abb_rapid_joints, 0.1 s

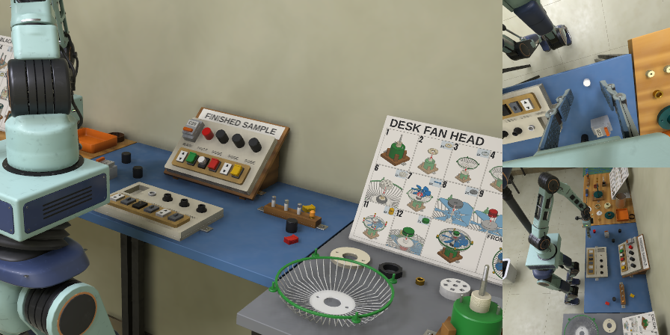R joints -52 32 -10 124 13 24 31, 317 265 78, 0 0 -100, 0 100 0, 64. Torso joints 401. Base. Camera -805 -987 704, 79 50 -35, 54 -84 5
MoveAbsJ [-52.0,32.1,-10.5,124.5,13.0,24.3,31.4], vmax, fine, tool0;
g_MoveTo 64.2;
Set_torso [401.1];
Set_base [0.0,0.0,0.0];

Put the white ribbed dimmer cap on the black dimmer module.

MoveAbsJ [-51.6,33.9,-9.8,124.1,13.4,22.9,31.1], vmax, fine, tool0;
g_MoveTo 33.2;
